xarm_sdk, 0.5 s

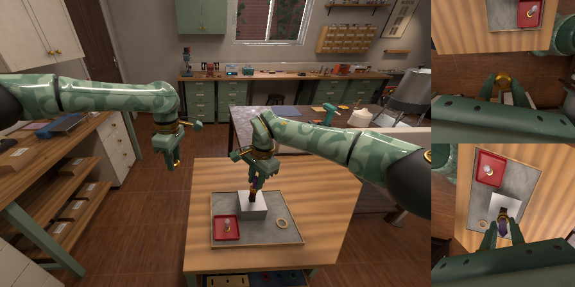R 565 6 160, 0 0 -100, 67 74 0, 26. L 515 268 226, -1 -1 -100, -100 -5 1, 35. Base. Camera 149 25 580, 80 23 -56, 28 -96 0
right.set_servo_cartesian([564.6, 6.4, 159.8, 180.0, -0.3, 138.1])
right.set_gripper_position(198)
left.set_servo_cartesian([514.5, 268.3, 226.5, 179.5, -0.4, -87.1])
left.set_gripper_position(271)
base.move(0.0, 0.0, 0.0)

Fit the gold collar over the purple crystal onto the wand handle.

right.set_servo_cartesian([564.6, 7.3, 167.4, 180.0, -0.4, 138.1])
right.set_gripper_position(310)
left.set_servo_cartesian([514.5, 268.3, 226.7, 179.5, -0.4, -87.1])
left.set_gripper_position(0)
base.move(0.0, -0.2, 0.0)
